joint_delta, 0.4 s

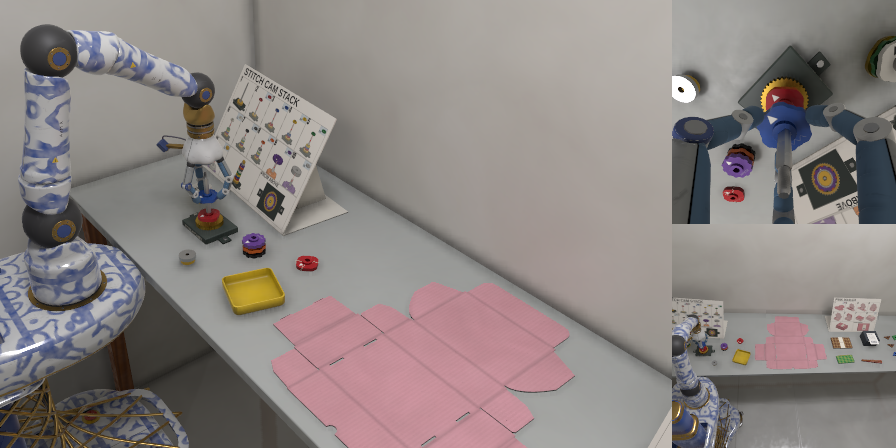R joints -5 4 -2 119 0 58 -14, 410 16 880, -1 0 -100, 96 29 -1, 46, tips 0 -29 146, 27 15 146, -29 16 146. Torso joints 384. Base. Camera -244 -1294 1719, 52 66 -54, 79 -61 2

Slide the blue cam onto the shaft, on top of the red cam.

R501528500533501438499485t500505498i495497499m506496498
